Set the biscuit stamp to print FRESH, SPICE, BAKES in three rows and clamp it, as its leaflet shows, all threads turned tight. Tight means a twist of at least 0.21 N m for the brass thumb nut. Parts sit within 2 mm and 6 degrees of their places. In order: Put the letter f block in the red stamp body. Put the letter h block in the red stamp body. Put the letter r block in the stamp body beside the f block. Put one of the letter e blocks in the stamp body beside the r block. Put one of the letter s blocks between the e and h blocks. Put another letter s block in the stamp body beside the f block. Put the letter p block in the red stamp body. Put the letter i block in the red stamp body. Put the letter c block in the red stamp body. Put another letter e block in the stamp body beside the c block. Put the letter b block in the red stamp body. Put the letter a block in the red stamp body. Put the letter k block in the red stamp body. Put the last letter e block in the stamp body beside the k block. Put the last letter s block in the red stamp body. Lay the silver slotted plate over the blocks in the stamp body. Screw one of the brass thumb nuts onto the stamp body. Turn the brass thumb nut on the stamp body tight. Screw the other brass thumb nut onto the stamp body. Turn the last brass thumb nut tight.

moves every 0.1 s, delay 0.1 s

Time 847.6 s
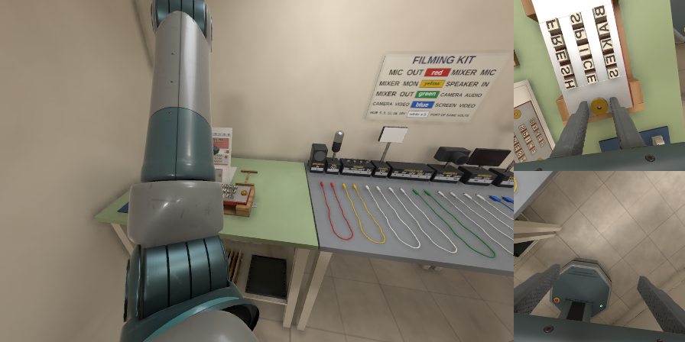C531 R611572262500600500549500413128e630514179 L442617405500600500484499401036e466484357 E560531

L500498499501427500500
L500499499501427500500
L500499498501427500500
L500499499500428500500
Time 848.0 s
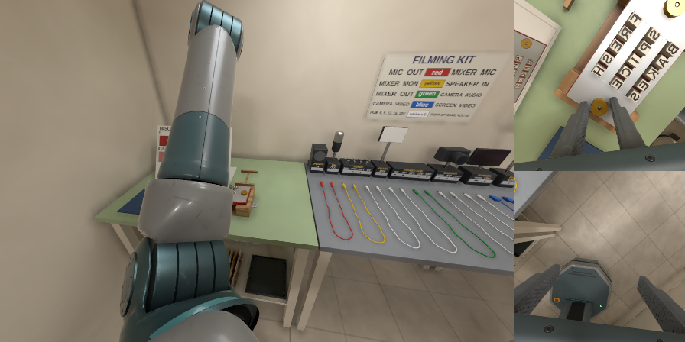C531 R611572262500600500549500413128e630514179 L442617405500600500573500431036e484489361 E560531

L499499499500428500500
L499499499500428500500
L499499499501428500500
L500499498501428500500
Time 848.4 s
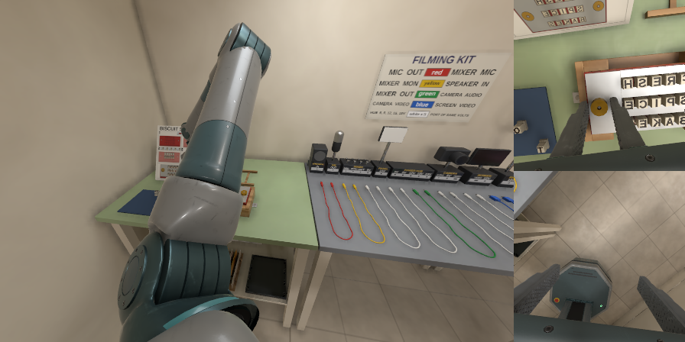C531 R611572262500600500549500413128e629514179 L442617405500600500600500500036e494496365 E560531

L500498499500428500500
L500498499500427500500
L499499499500427500500
L499499499500427500500
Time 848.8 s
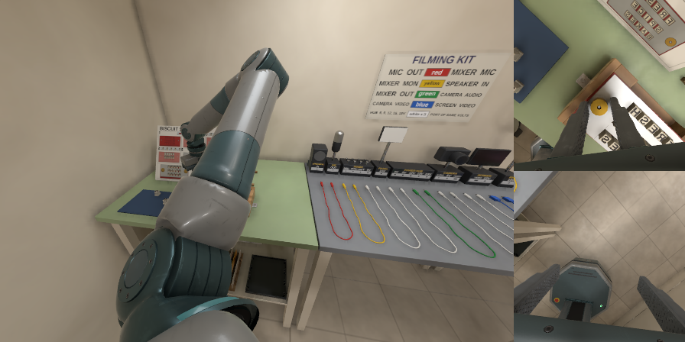C531 R611572262500600500549500413128e629514179 L442617405500600500557500582036e507509369 E560531

L499499498500428500500
L500499499500428500500e517527506
L500499498500427500500
L500499499500427500500
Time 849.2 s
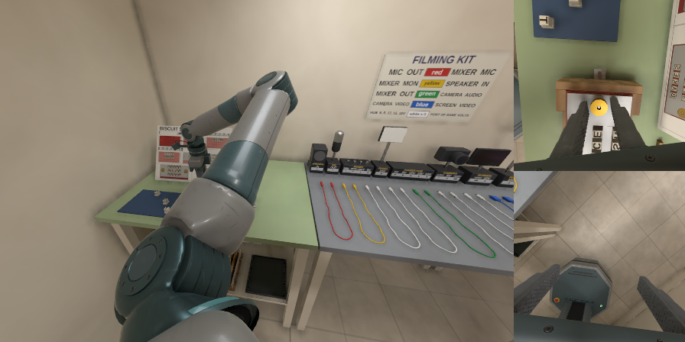C531 R611572262500600500549500413128e629514179 L442617405500600500485500599036e512516371 E560531

L500499498500429500500
L500499499500439500500
L500499499500452500500
L500499499500470499500
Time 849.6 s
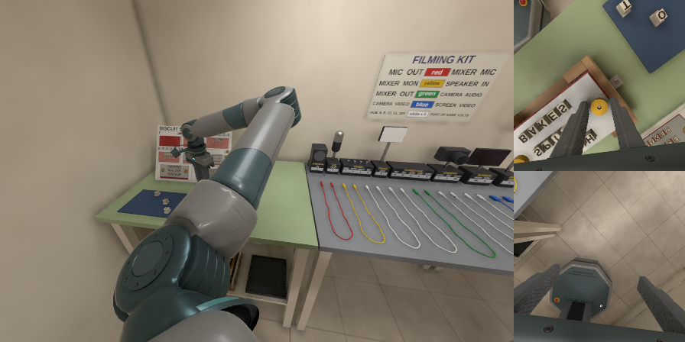C531 R611572262500600500549500413128e629514179 L442617405499600500417500556036e516525372 E560531

hold
hold
hold
hold
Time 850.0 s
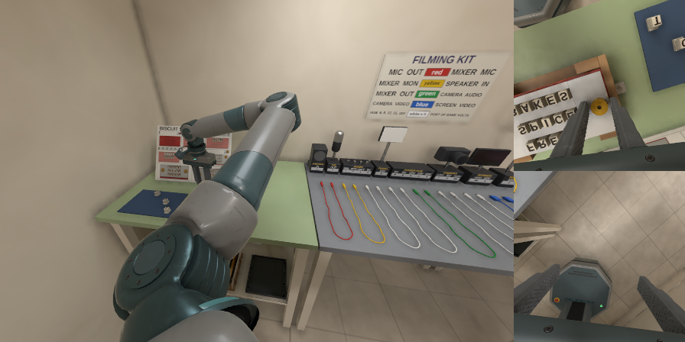C531 R611572262500600500549500413128e629514179 L442617405500600500405500532036e517527373 E560531

L499498498500503500482
L499498498500508500500e499496499
L499498498501517500500
L499499499501528500500
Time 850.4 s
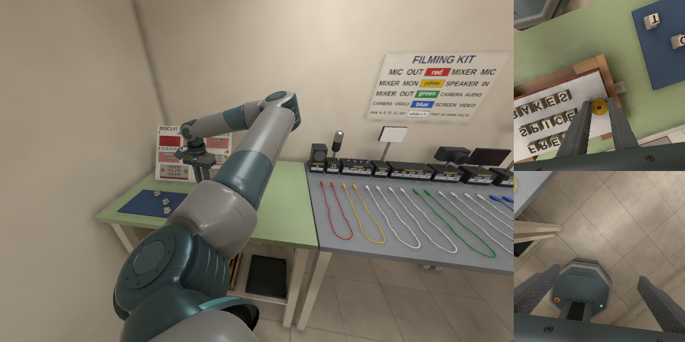C531 R611572262500600500549500413128e629514179 L442617405500600500408500540027e516526373 E560531

L499499499500544500500
L499499499500559501500e494482496
L499499499500569500500
L499499499501572500500
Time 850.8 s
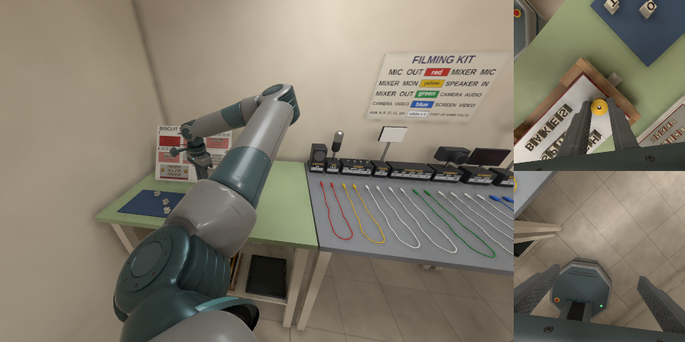C531 R611572262500600500549500413128e629514179 L442617405500600500439500579027e515523372 E560531

L499499499501573500500
L499499499501573500500
L499499499500573500500e483472492
L499499499500572500500
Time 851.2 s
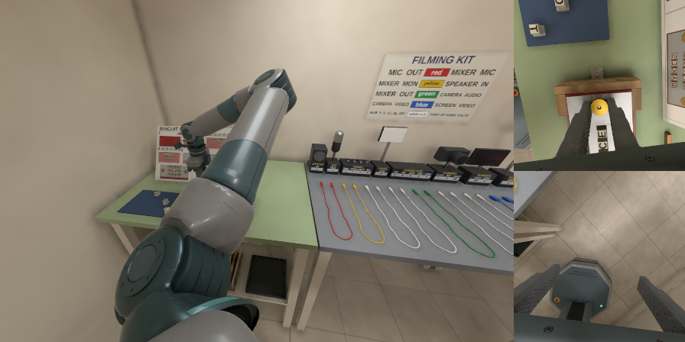C531 R611572262500600500549500413128e629514179 L442617405500600500521500598027e510514371 E560531

L499499499500573499500
L499499499500573499500
L499499499500573499500
L499499499501573499500
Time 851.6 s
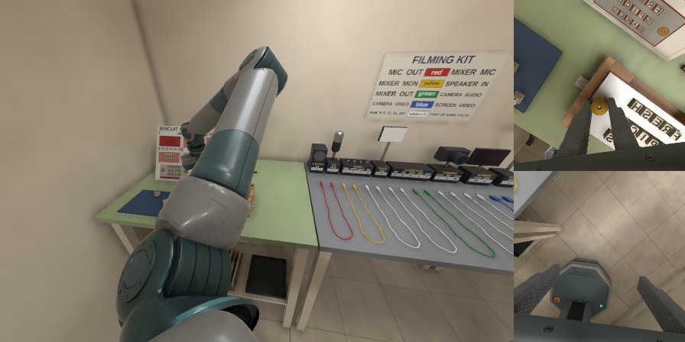C531 R611572262500600500549500413128e629514179 L442617405500600499588501548027e503504368 E560531

L500499499501573499500
L500499499501573499500
L500499499500572499500
L500499499500572499500
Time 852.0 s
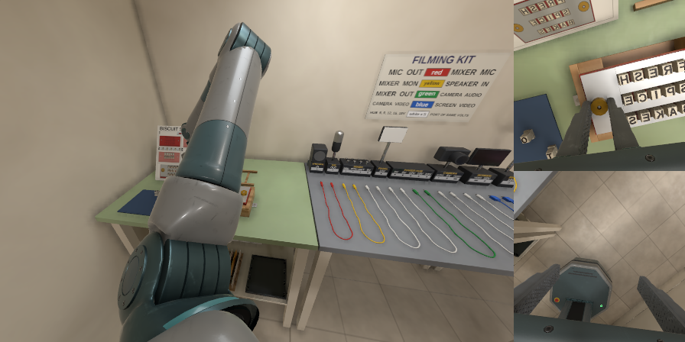C531 R611572262500600500549500413128e629514179 L442617405499600500589500455027e489492363 E560531

L500499499500572499500
L500499499500573499500
L500499499500573499500
L500499499500573499500
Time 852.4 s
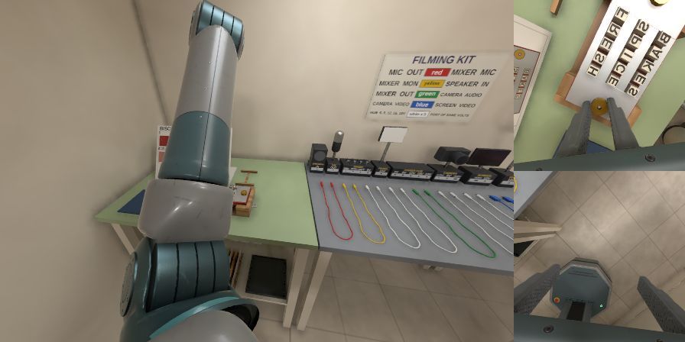C531 R611572262500600500549500413128e629514179 L442617405499600500523500403027e475486359 E560531

L500499499499572499500
L500499499499571499500
L500499499499561499500
L500498499500548499500
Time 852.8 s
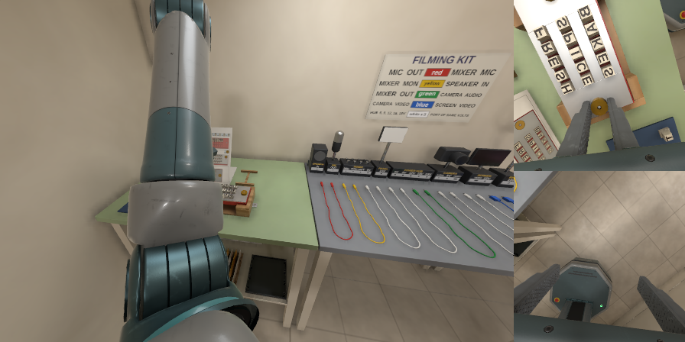C531 R611572262500600500549500413128e630515179 L442617405499600500444500417027e460483355 E560531

L500498499500529499500
L500498499500514500500
hold
hold
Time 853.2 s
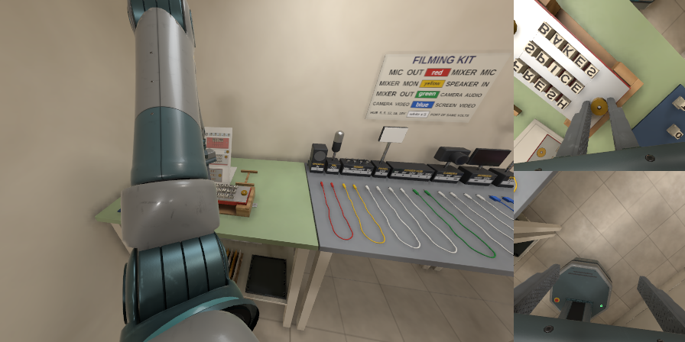C531 R611572262500600500549500413128e630515179 L442617405500600500425500434027e456483354 E560531

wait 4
L500497498
hold
hold
L500497499500497500510
L500497499500493500509
L500498499500483500500
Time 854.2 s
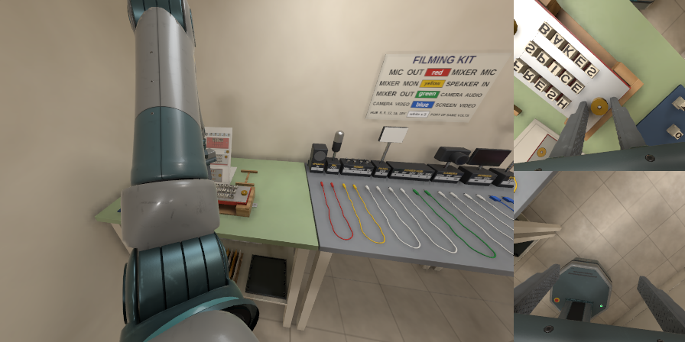C531 R611572262500600500549500413128e630515179 L443617405500600500427500432037e457482354 E560531

L499499498500472500500
L499500499500456500500
L499499499500442500500e535505510
L500499499500433500500
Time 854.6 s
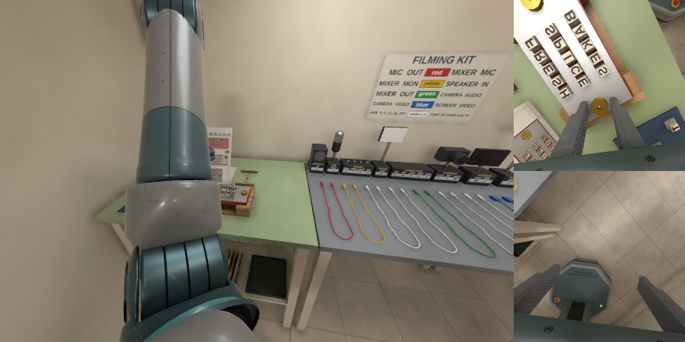C531 R611572262500600500549500413128e630514179 L442617405500600499455499411036e461483355 E560531

L500499499501430500500
L500499499501429500500
L499499498501429500500
L499499498500429500500e545519514
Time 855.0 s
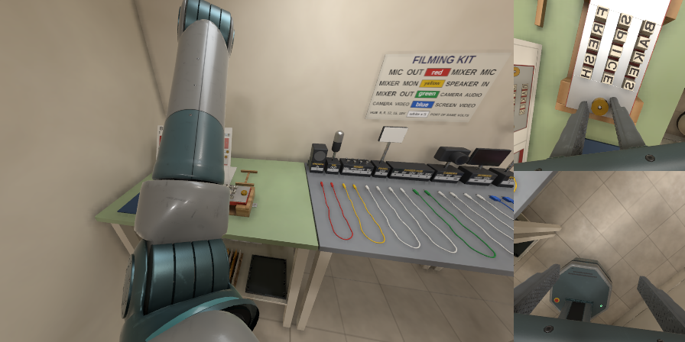C531 R611572262500600500549500413128e629514179 L442617405500600500535500406036e474485359 E560531

L499498499500429500500
L500498500500430500500
L500499499500430500500
L500499499501430500500
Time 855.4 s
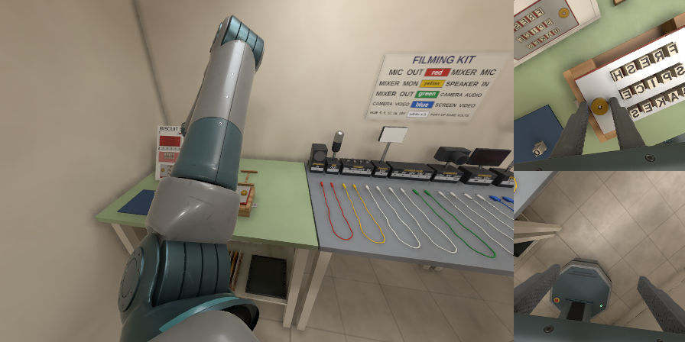C531 R611572262500600500549500413128e629514179 L442617405500600499597500474036e492494364 E560531

L500499499501429500500
L500499499500429500500
L500499498500429500500
L499499499500429500500
